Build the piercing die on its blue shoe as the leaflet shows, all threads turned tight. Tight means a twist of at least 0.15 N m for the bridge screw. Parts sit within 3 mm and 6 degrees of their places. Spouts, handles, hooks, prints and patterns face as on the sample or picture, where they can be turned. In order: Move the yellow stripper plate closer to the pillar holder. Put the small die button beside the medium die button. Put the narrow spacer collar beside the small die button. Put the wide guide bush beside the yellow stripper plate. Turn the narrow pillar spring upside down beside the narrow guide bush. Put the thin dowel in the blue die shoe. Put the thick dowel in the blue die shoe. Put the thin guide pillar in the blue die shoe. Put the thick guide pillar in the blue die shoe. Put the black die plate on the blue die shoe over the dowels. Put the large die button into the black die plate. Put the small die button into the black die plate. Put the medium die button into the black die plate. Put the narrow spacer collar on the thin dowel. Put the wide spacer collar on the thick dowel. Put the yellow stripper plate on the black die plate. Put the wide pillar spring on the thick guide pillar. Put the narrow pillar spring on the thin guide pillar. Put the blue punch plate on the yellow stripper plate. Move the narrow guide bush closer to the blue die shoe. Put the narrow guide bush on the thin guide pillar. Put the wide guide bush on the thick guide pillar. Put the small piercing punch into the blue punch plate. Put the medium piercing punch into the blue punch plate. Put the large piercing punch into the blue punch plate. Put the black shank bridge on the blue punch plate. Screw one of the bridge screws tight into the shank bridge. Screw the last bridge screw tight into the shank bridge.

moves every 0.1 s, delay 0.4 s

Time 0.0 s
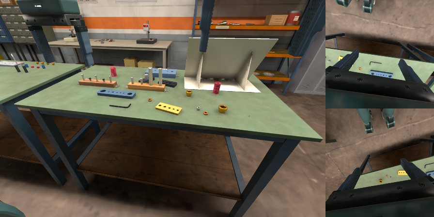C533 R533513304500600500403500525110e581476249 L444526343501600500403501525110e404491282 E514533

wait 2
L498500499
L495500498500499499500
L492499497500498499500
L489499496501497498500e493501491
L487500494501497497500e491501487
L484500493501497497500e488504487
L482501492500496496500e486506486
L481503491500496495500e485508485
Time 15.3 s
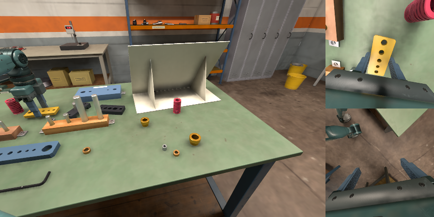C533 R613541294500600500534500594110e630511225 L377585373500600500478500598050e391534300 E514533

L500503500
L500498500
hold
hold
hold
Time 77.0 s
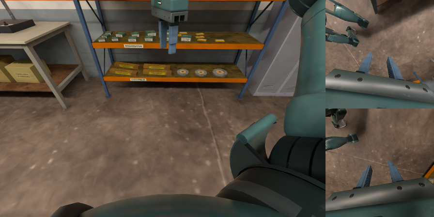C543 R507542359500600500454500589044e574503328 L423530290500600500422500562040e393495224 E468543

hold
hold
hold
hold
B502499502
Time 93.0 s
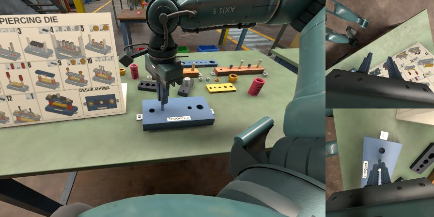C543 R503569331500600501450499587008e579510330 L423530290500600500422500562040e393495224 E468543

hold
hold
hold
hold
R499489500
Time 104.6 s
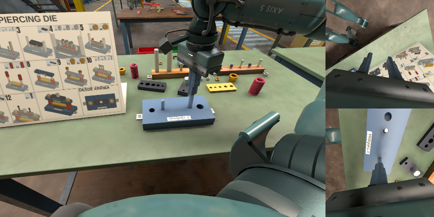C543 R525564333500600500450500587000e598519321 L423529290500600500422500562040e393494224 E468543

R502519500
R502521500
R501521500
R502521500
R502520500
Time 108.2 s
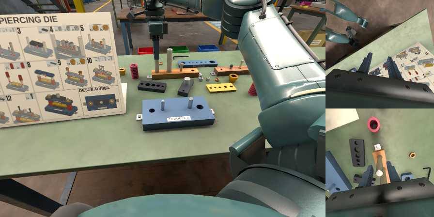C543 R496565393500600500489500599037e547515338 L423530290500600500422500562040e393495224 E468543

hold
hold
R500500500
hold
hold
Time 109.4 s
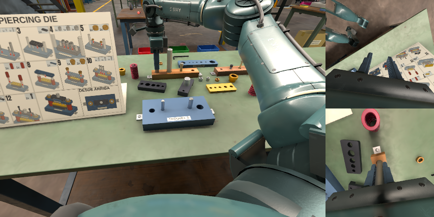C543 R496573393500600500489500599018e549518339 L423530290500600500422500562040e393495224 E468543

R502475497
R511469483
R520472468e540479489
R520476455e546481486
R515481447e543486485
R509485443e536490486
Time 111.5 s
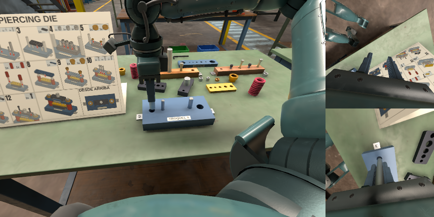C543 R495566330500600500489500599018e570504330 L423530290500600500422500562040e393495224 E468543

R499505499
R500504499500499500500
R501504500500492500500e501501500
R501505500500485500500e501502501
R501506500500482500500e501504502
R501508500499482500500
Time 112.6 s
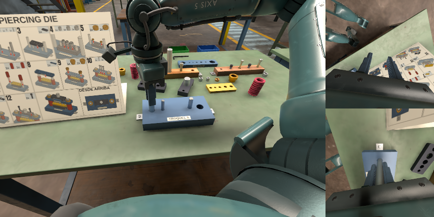C543 R495569330499600500462499593018e570506332 L423530290500600500422500562040e393495224 E468543

R502514500
R502518500
R502521500
R502523500499500499500
R502523500
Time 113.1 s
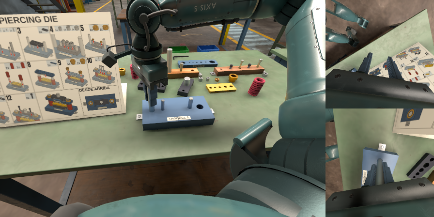C543 R495569330499600501450499586018e570507332 L423530290500600500422500562040e393495224 E468543

R502524500
R503524501
R503523501
R503523501
hold
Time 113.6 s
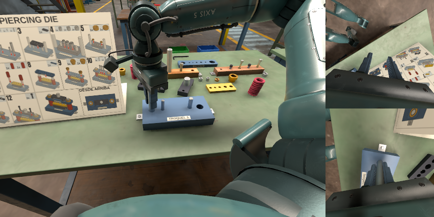C543 R494573330499600501450498586018e570509333 L423530290500600500422500562040e393495224 E468543

hold
R502511501499500499510
R500502500e498496499
R500500500
hold
R500500500
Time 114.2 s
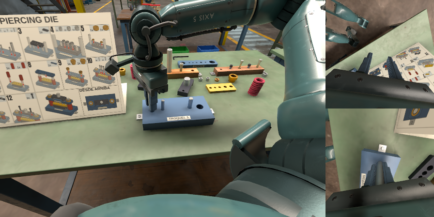C543 R495573330499600500450499586020e570509333 L423530290500600500422500562040e393495224 E468543

hold
hold
hold
R500486500
R500470500
R500455500
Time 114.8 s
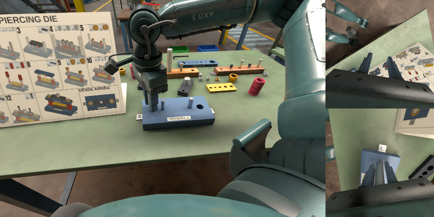C543 R495574329500600500450500586028e569508333 L423530290500600500422500562040e393495224 E468543

R501447504500501500509e501482489
R505453520500503500500
R509467538500506500500
R513482553500509500500
R515493560500511499500
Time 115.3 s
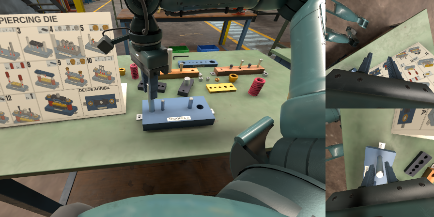C543 R495555330500600500450500587028e570502329 L423530290500600500422500562040e393495224 E468543

R516498562500512499500
R515500562500512500500e490504505
R515501562501512500500
R515502561501512499500
R514505556501511499500
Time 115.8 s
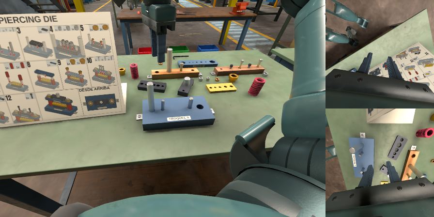C543 R501545358500600499466501594037e570504330 L423530290500600500422500562040e393495224 E468543

R512508548501510500500
R508512534501507500500
R505515521501504499500
R502511510
hold
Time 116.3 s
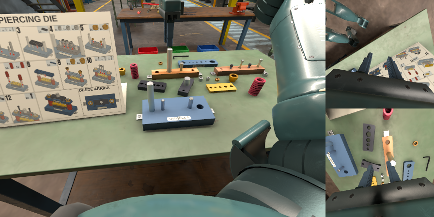C543 R509546389499600499486501599037e558508335 L423529290500600500422500562040e393494224 E468543

hold
hold
R499507500
R498515501
R499526501
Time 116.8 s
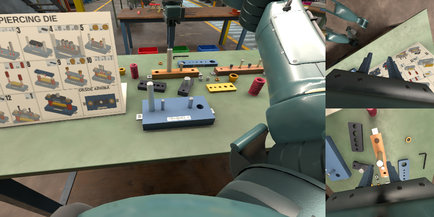C543 R510550395500600500490500599037e555510336 L423529290500600500422500562040e393494224 E468543

R500535500
R500538500
R500535500e507510503
R500526500e504506502
R500517500500500500474
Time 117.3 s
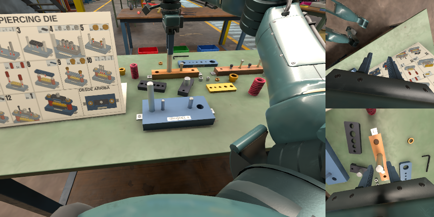C543 R510561395500600500490500599037e558514337 L423529290500600500422500562040e393495224 E468543

R500510500
hold
hold
hold
hold
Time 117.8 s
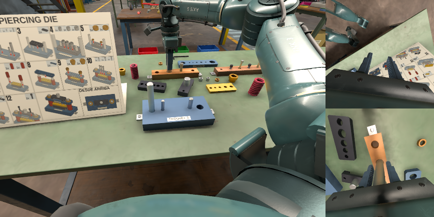C543 R510574395500600500490500599026e560518339 L423530290500600500422500562040e393495224 E468543

hold
R500497500
R500494500
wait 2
R500498500
hold
R500496500
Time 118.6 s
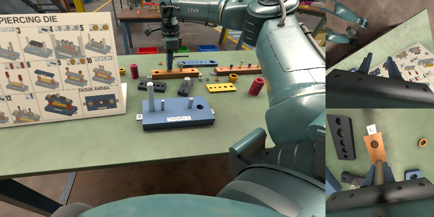C543 R510573395500600500490500599022e560518338 L423530290500600500422500562040e393495224 E468543

R500485500
R501473497
R505464486500498500500
R510461473500497500500
R509466459500495500500
R503475448500492500500
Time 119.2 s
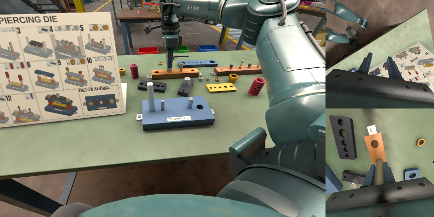C543 R510567394500600500490500599022e560516338 L423530290500600500422500562040e393495224 E468543

R494481444500491500500e525489486
R487484443499491500500e514489489
R479487444499490500500e504490493
R473490448499490500500e494488496
R469494456499491500500e485487498
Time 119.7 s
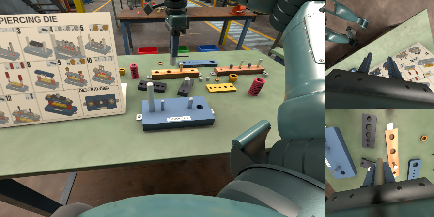C543 R512551371500600501478499598022e575508331 L423530290500600500422500562040e393495224 E468543

R468499466499492500500e480490501
R474506479500495500500e482495503
R482510490500498500500e487498503
R491507496e494500502
Re498500501
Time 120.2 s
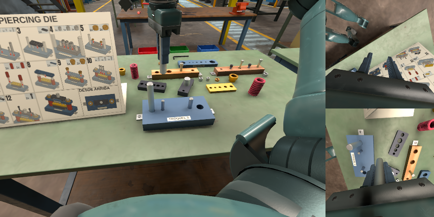C543 R498547346500600500462500592022e571502329 L423530290500600500422500562040e393495224 E468543

hold
R500499500
hold
B499497496
B498491489
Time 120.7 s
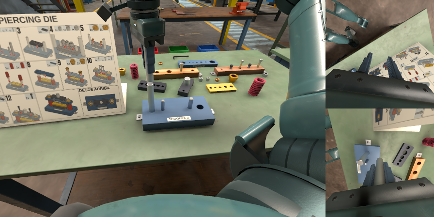C543 R493550343500600500460500592022e567502330 L423530290500600500422500562040e393495224 E468543

B496484481
B494478474
B492474469
B491470465
B491468461
B491467460
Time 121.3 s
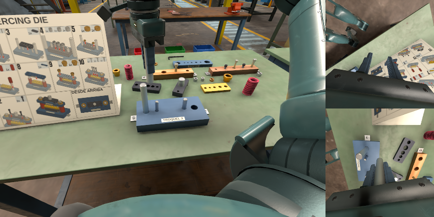C543 R493550343501600500460500592022e570502329 L423530290500600500422500562040e394495225 E468543

B490467460
B490468462
B492471465
B493475470
B494480476
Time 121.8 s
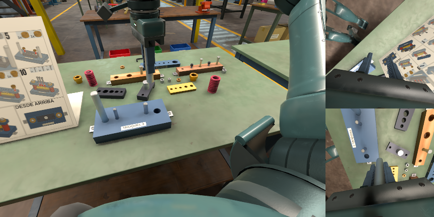C543 R493550343500600500460500592022e571502329 L423530290500600500422500562040e395495226 E468543

B496485482
B498492490
hold
hold
hold
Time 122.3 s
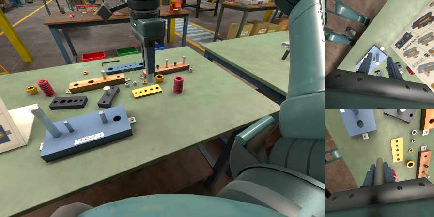C543 R493550343500600500460500592022e568502330 L423530290500600500422500562040e393495225 E468543

hold
hold
hold
R491500492 L490500493
R480501483 L479500485
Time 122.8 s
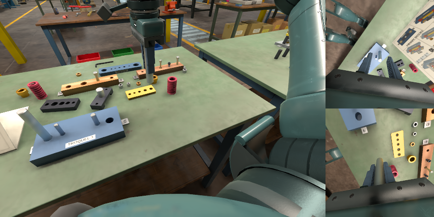C543 R493550343500600500460500592022e567502330 L423530290500600500422500562040e393495224 E468543

R469501474 L468500477
R462503469 L460500472e486513469
R458506465 L455501469e486515465
R458510465 L453502468e489515464
R465517471500499501500 L453504467e493514464
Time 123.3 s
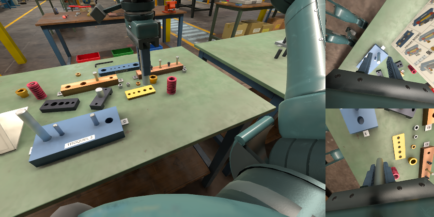C543 R487551338500600500460500592022e560500330 L417530286500600500422500562040e389498217 E468543

R475524479 L454506468e494516468
R486524489 L461511473e493519474
R495520496 L469516478e494519479
R500511500 L481519486
L492518494
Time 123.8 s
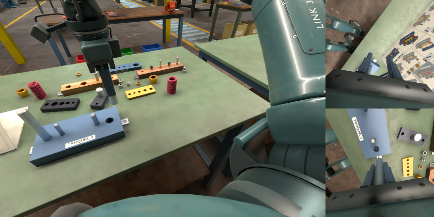C543 R467558321500600500459500591022e541498329 L391531269501600500422500562040e383506198 E468543

L498511499
L500504500
hold
hold
R498503499
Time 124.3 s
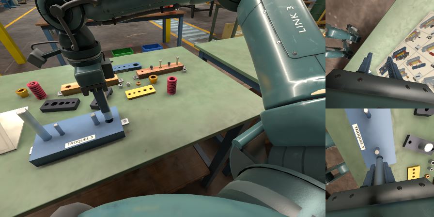C543 R465565319500600500459500591022e539500330 L379540260500600500422500562040e381514191 E468543

R497506499
R498506499
R500504500500499500500
R501504500500492500500
R500505500500485500500e499503502
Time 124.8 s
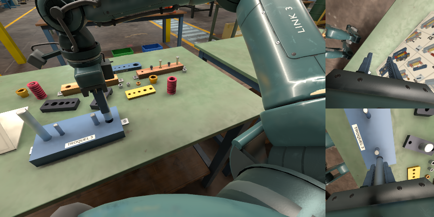C543 R464567319500600500459500591022e538501330 L380540260500600500422500562040e381514191 E468543

R500505500500482500500e499503502
R500507500500482500500
R501509500500482500500
R501510500500483500500
R501509500500489499500
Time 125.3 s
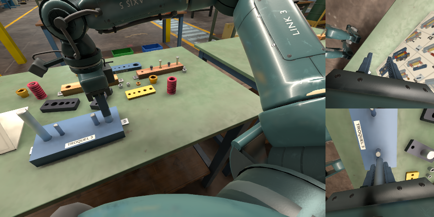C543 R464569319500600500443500582022e537502331 L380540260500600500422500562040e380514191 E468543

hold
hold
R501513500
R501517500
R501520501 L499500501
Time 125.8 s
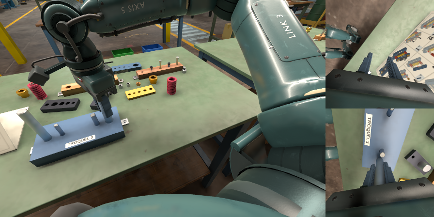C543 R464570319500600501426499568022e537504332 L380541260500600500422500562040e380514191 E468543

R501523501
R501524501
R502524501
R502521501499500499500
hold
hold
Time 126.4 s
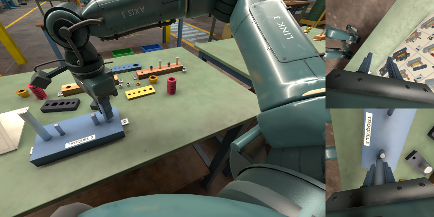C543 R464573319500600501426499567022e537506333 L379540260500600500422500562040e380514191 E468543

R501509500499500499510
R500502500
R499499500
R499499500
hold
hold
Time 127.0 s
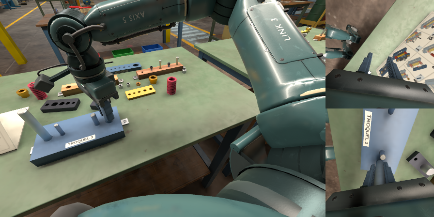C543 R464574319500600500426500567029e537506333 L379541260500600500422500562040e381514191 E468543

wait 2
R500486500 L511503507500495500500
R500470500e504486493 L522505515500489500525
R501455500e505481490 L528506524500480500500
R503447501e507481489 L531507531500471500500
R514448507500503500500e517483491 L530509536500467500500
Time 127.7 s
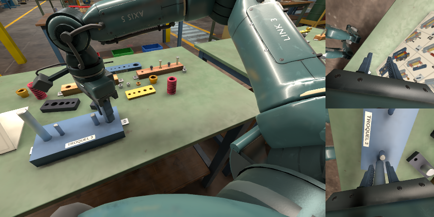C543 R464573319501600500426500567032e537505333 L380540261500600500421500561040e381514192 E468543

R528456514500506500500e529488495 L529509538500466500500
R542469522499509500500e541495499 L527509540501465500500
R551482526499513500500e549502500 L525510541501465500500
R555489528500514500500e551507499 L523510542501465500500
R556492529500514499500e549511497 L521510542500465500500
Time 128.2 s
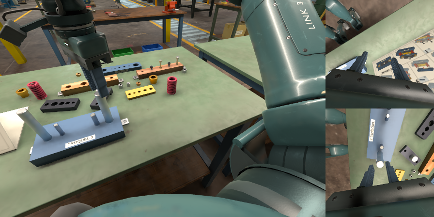C543 R468547321500600501428500569032e545496328 L396544276500600500402500518065e384504207 E468543

R556494529500515499500e546513496 L520510542500464500500
R555495529500515499500e544516494 L518511543501465500500
R555496529500515500500e541517492 L517512543501465500500
R555497528500515500500 L515513543501465500500
R551500526500514499500 L513514544501465501500e526503540
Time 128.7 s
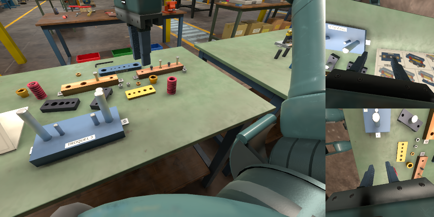C543 R497538336500600500447500585032e573500327 L409549299500600499412499453065e393497229 E468543

R543503523500513499500 L511516544501465500500
R530508516501509499500 L508519543501465500500e522521540
R518512510501505499500 L505524542500466500500
R508509505 L501532536500472500500
L498536528501480501500e511532526
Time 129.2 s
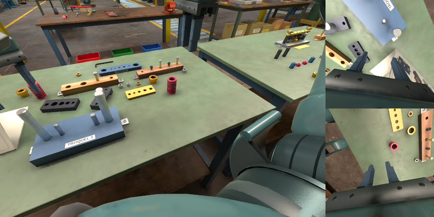C543 R528537352499600500475500597032e591510323 L418558326500600500466500406065e406499252 E468543

L496534516501489501500
L497527507
L499515502
L500504500500500500500
hold
